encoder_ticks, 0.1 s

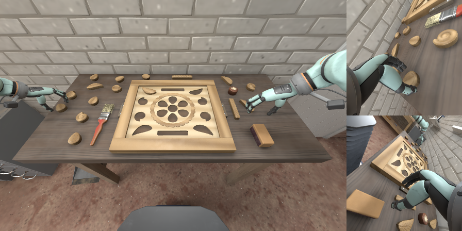R joints 50 88 -31 104 144 -84 -28, 469 -309 109, 0 -1 -100, 22 98 0, 55, tips 13 6 105, 17 73 105, 3 73 105. L joints 46 74 -21 59 124 -80 -26, 574 524 32, 0 0 -100, -84 54 0, 53, tips 12 -6 105, 18 -72 106, 3 -72 106. Torso joints 182. Base. Head 0 40. Camera 182 0 452, 62 0 -79, 0 -100 0
2616,3044,1701,3230,3689,1098,1731,55,13,6,105,17,73,105,3,73,105,2568,2886,1812,2714,3459,1137,1752,53,12,-6,105,18,-72,106,3,-72,106,182,0,0,2048,2048,2505

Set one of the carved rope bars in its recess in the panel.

2616,3044,1701,3230,3690,1098,1731,55,13,5,105,17,72,106,3,73,105,2581,2863,1813,2677,3469,1111,1706,47,12,-10,105,18,-69,106,3,-67,106,182,0,0,2048,2048,2505
